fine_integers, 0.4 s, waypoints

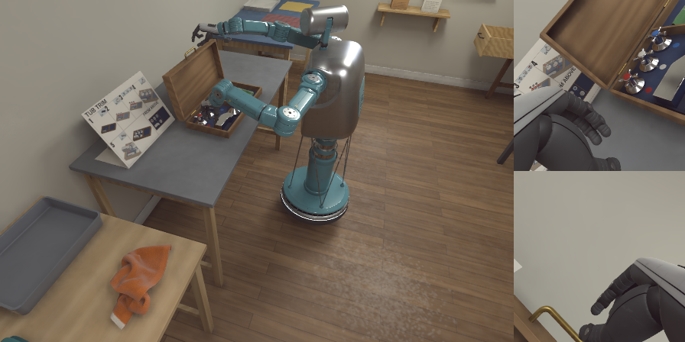R 738 117 1180, 62 18 -77, 74 21 64, 7, tips 16 30 125, 15 62 126, 6 43 75. L 475 484 1002, 0 0 -100, -94 33 0, 26, tips 15 -26 124, 24 -67 125, 6 -68 125. Base. Camera -145 1516 1824, 26 -67 -69, -93 -37 1
73777,11745,117997,15832,20886,7652,740,1554,3042,12477,1545,6237,12559,614,4328,7457,47525,48442,100242,-18157,25584,41,2631,1466,-2612,12396,2386,-6707,12510,646,-6781,12537,0,0,0

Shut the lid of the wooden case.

74780,11928,116797,15277,21434,7791,720,1533,3160,12352,1530,6290,12567,593,4342,7419,47507,48460,100331,-18033,25674,65,2679,1478,-2594,12399,2388,-6743,12488,648,-6743,12468,3,24,2
